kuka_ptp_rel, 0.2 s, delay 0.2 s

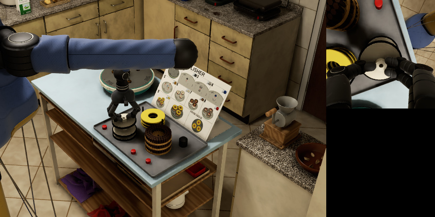R joints 89 57 -117 125 -67 -16 22, 540 -327 88, 0 0 -100, -67 74 0, 19, tips 0 -22 158, 15 19 160, -15 20 160. Torso joints 898. Base. Camera -886 -1336 1393, 71 39 -58, 49 -87 1

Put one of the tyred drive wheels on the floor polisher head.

PTP_REL {A1 0.80, A2 -3.76, A3 1.37, A4 -2.75, A5 -0.82, A6 2.52, A7 -2.11}
GRIP(4.2)
SET_thumb({thumb_x 0.0, thumb_y 1.1, thumb_z -0.9})
SET_index({index_x 0.0, index_y -1.8, index_z -0.8})
SET_middle({middle_x 0.0, middle_y -1.0, middle_z -0.4})
SET_torso({t1 1.0})
